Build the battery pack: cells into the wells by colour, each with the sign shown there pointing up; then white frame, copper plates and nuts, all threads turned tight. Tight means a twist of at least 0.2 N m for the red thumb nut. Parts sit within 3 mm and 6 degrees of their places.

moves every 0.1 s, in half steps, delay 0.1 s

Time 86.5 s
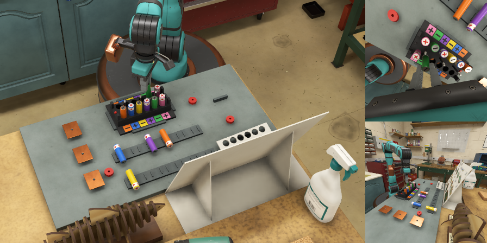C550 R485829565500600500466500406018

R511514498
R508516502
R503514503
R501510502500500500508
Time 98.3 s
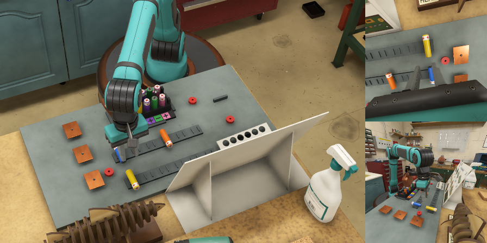C550 R475832498504600492411500454029

R499500494
hold
hold
hold
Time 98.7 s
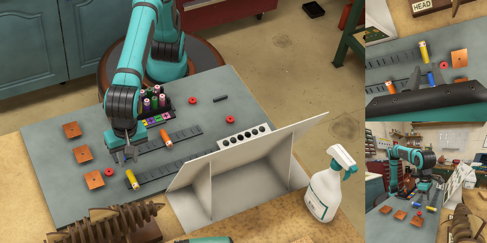C550 R475833495504599491409500458029

R501522502
R501546502
R501562502
R501558502500500500497
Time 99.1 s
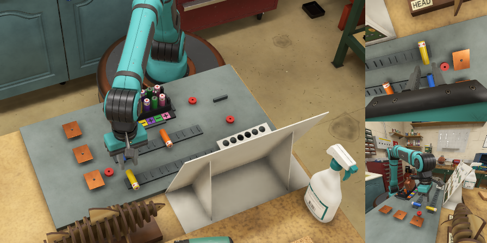C550 R475838494504599491409500458029

R501538504
R501518502500500500497
hold
R501500502500500500497
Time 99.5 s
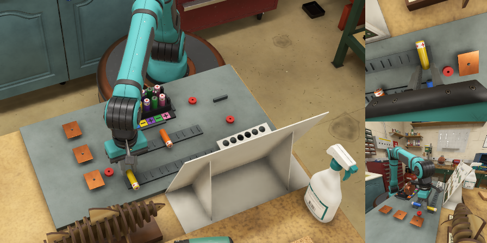C550 R475844495504599491409500458023

hold
R501498502500500500497
R501496502
hold
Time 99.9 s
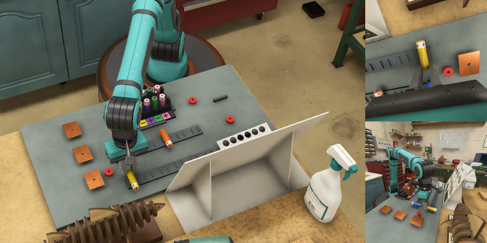C550 R475845494505599491409500458018

R501496502498500501497
hold
hold
R501496502500500500500
hold
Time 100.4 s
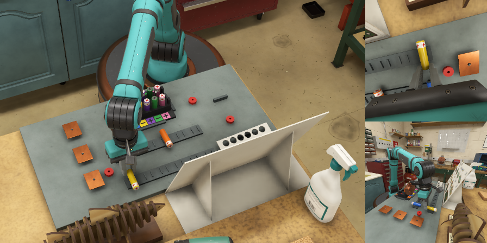C550 R475845495504599490409500458018

hold
hold
R500472508502498500500
R498446518507494504500
R489418545520482513500
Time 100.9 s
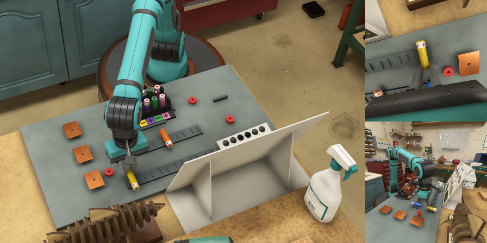C550 R475844495504599491409500458018

R481408572533470524500
R476406593546460531500
R475408603549458536500
R478420608549458536500
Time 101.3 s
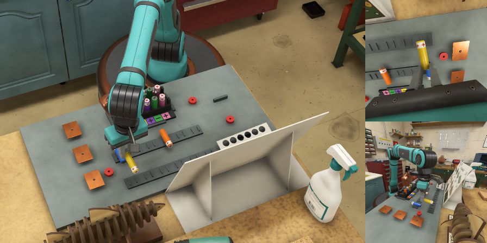C550 R472831503494600505416498446018

R483432613543462537500
R487448616536466537500
R488458618530468538500
R490466619528470538500
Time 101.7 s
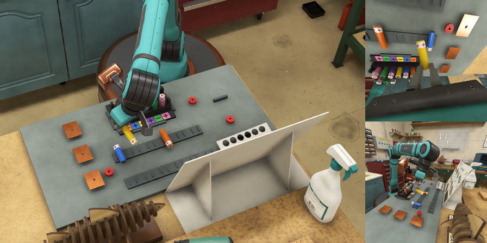C550 R469820521472593525430498429018

R492470619526470537500
R494472620527470535500
R496474618525470535500
R498476619525470535500
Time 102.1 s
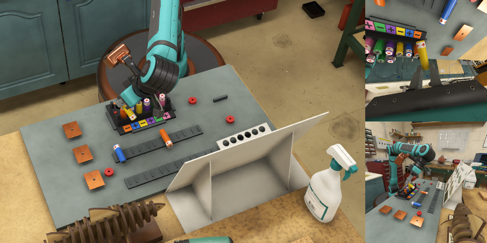C550 R467815539449580531444497417018

R500482613523470534500
R503506591521474532500
R503532564516478526500
R504554534512486519500
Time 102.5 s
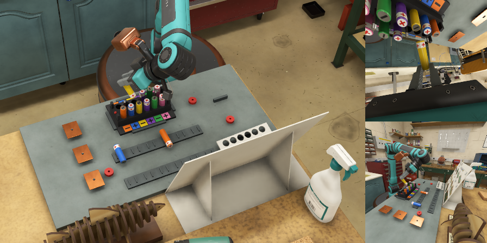C550 R467813557430565530459499409018

R503558513507490514500
R503540505
hold
hold
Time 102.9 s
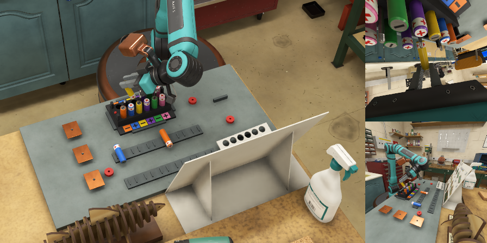C550 R467821561422556529466500406018

hold
hold
R501514504
R503528505
R505532505
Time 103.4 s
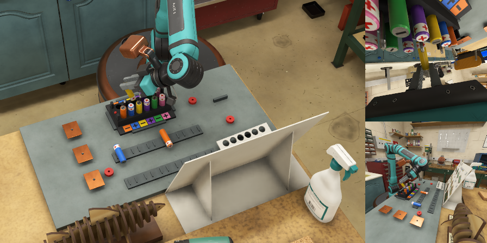C550 R467822561422556528466500406018

R506522501
R506508499496500491500
R508502500494500482500
R508500500489500469500
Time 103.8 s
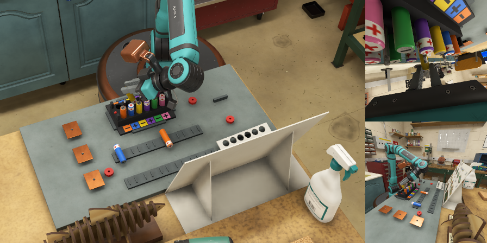C550 R468827561422556528466500406018

R511502498485500457500
R511502498481500448500
R511502498479500443508
R511502498477498441500
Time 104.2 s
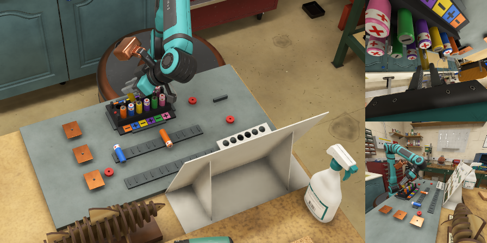C550 R469827561435572524465500406018

R511500498477498439500
R510500500478498437500
R510500500478500435500
R510498502476500435500
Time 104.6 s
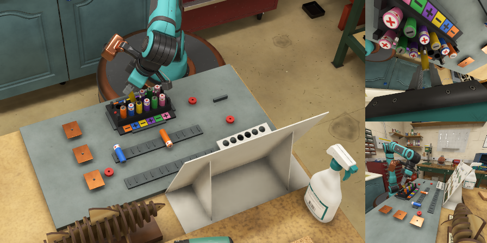C550 R471828560463592514466500406018

R510498500476500437500
R509496498482498455500
R509498496490494475500
R512500495496492491500
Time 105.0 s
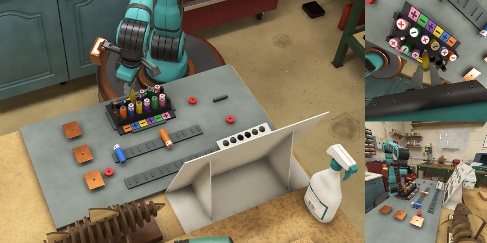C550 R472828560496600501466500406018

R514504495499490498500
R515508497500490498500
R515512497500490500500
R513516499500492500500
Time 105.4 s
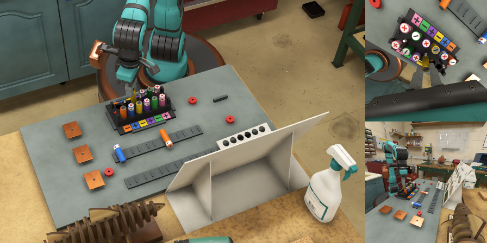C550 R473829559500600500471500404018

R508516500
R504512501
R501508502
hold
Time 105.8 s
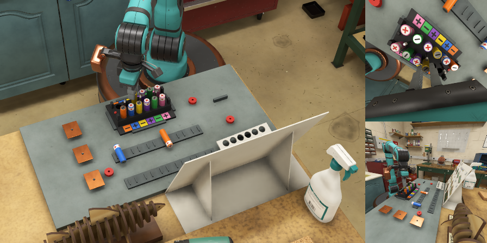C550 R475832558500600500474500403018

hold
hold
R501500502500500500510
R501500502500500500504
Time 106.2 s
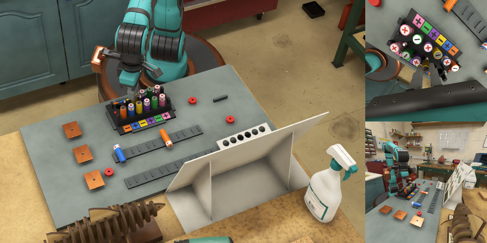C550 R475833558500600500474500403020

R501490502
R501476502
R501456502
R501440502
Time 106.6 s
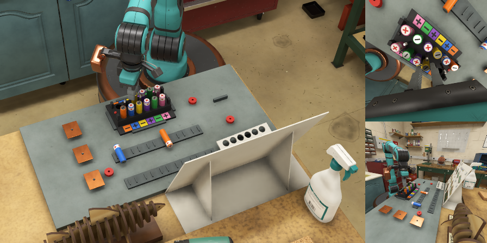C550 R475832558500600500474500403022

R498442489500508500500
R491456467501522502500
R482476436501542502507
R475488408503562505500
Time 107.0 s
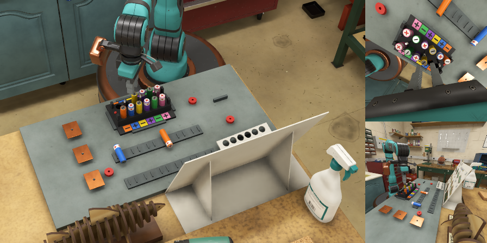C550 R474823556499600500468500405022

R469498388504574507500
R466510377504580507500
R466528375504578507500
R468546377505574505500
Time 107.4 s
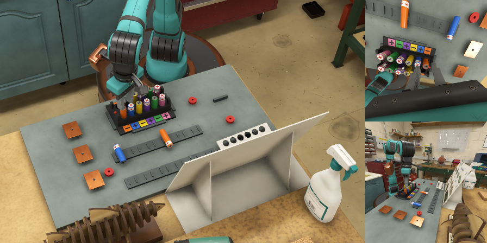C550 R469823538497600504433500425029

R472554393505564503500
R478550412503550503500
R485536441501534502500
R493518470
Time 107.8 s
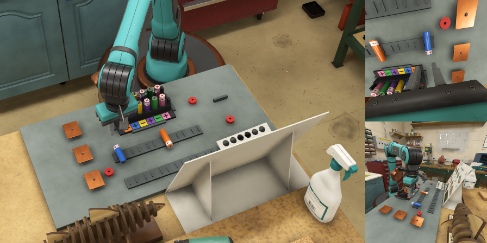C550 R465832520496600508412501453029

hold
hold
hold
R501522502
R501548502
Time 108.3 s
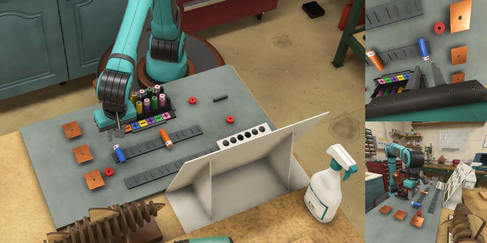C550 R464833518496600508409500458029

R501562502
R501558502500502500497
R501538502
hold
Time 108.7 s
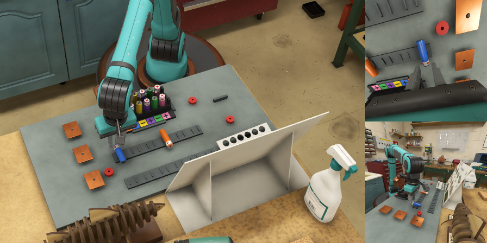C550 R464842517496600508409500458027

R501506502500500500497
hold
R501498502500500500497
hold
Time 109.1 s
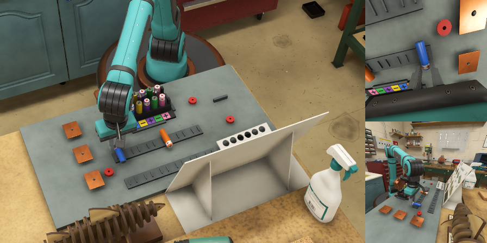C550 R464844517496600508409500458023

R501498502500500500497
hold
hold
hold
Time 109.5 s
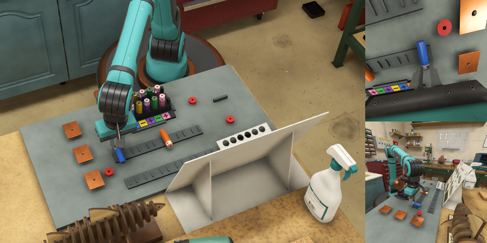C550 R464845517496600508409500458018

R501496502500500500497
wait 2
R498468508501496502500
R496438516509492506500
R490404535523478518500
R485388554537466527500
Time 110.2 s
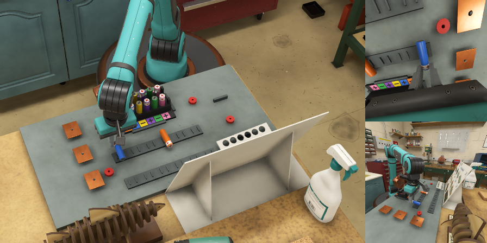C550 R463839519495599511410500456018

R481386570549456536500
R481390580552452541500
R485404591551450545500
R488420602548450548500
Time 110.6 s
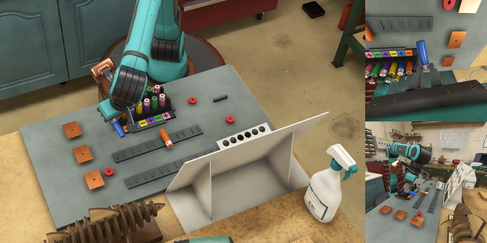C550 R461822529471591530424498436018

R494434612545452552500
R499448617540452555500
R503460616538452554500
R507476609535454552500
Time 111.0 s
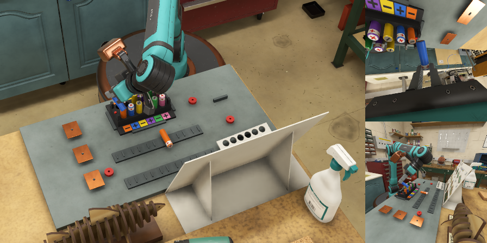C550 R459813544443573538442497419018

R508510580527464541500
R507546549519474531500
R505566522512484519500
R504568507505490512500
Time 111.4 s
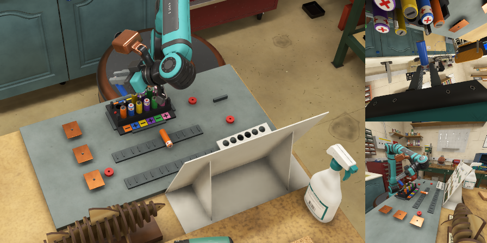C550 R460813558419549533462499408018

R503546503
R501522502500498502500
hold
hold
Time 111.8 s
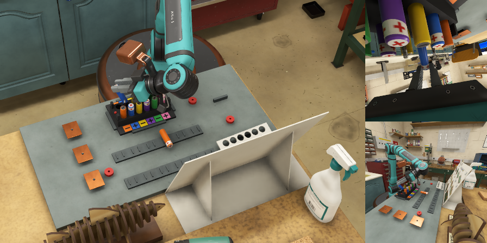C550 R461822559415544531466500406018

hold
R503514503
R507526506
R509530504
R510522502
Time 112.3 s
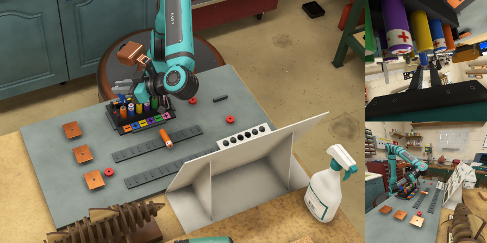C550 R461824559416544531466500406018

R508510500497500493500
R508502500494500482500
R511500498487500466500
R513500499482500453500
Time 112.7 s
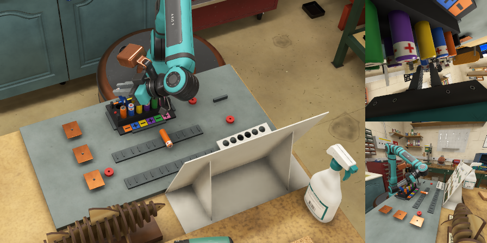C550 R462827559418548530466500406018

R513502497479500442500
R513502497476500435508
R513502499475498430500
R513500499474498428500
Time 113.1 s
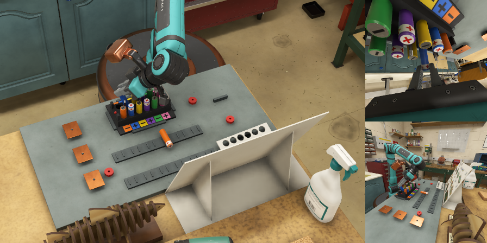C550 R463827558437574523465500406018

R513500499474498428500
R513498499472500426500
R513498499472500426500
R511496498472500426500
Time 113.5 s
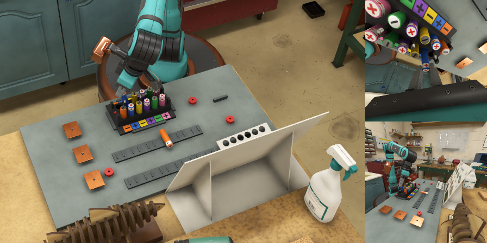C550 R465828558471595511466500406018

R509496496480494446500
R510496494489490469500
R512500493496484489500
R516504494499480498500
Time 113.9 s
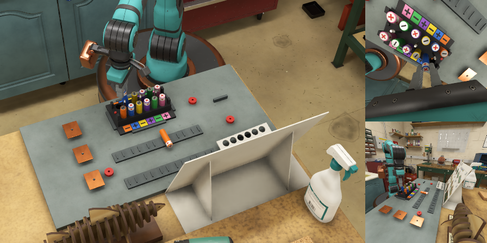C550 R467828557499600500469500405018

R515508495498478500500
R515512497498480500500
R510514500499484498500
R508516500
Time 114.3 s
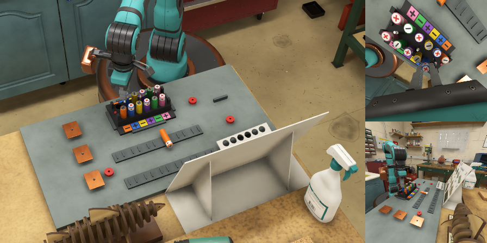C550 R469830556500600500480500402018

R504512501
R504508501
R501502502500500500500
hold
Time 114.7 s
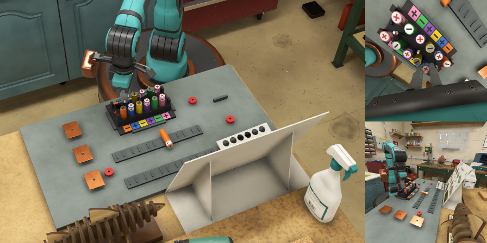C550 R469832555501600500483500402018

R501498502
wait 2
R501498502500500502510
R501498502500500502504
R501490502
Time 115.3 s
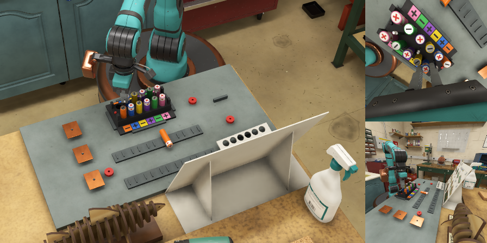C550 R469833556500600500483500402026

R502476500500500500500
R501458502
R501442502
R509442496500508500500
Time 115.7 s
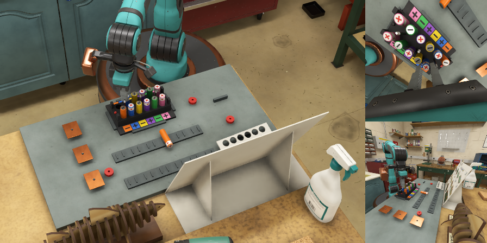C550 R469829555500600500483500402022

R524458485501524502500
R542476469501544504507
R562488455503564505500
R575496444503576505500
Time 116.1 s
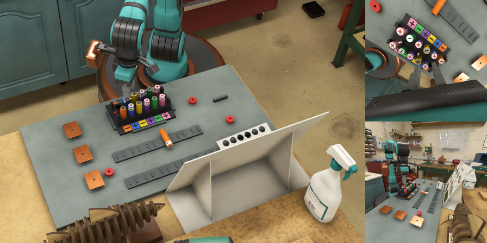C550 R473823552498600501468500405029

R583506437505582505500
R588522434505584505500
R590544433505584505500
R585554438503576505500
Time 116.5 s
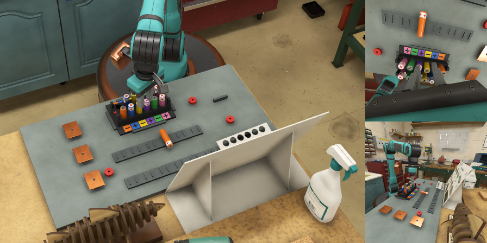C550 R486824542496600504430500429029

R572554449503562503500
R552540465501542502500
R529522482502524500500
hold
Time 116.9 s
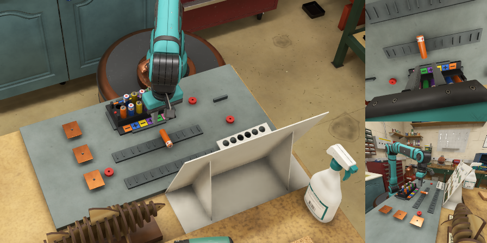C550 R497833534496600508410500456029

hold
hold
hold
R500522502
R500546502
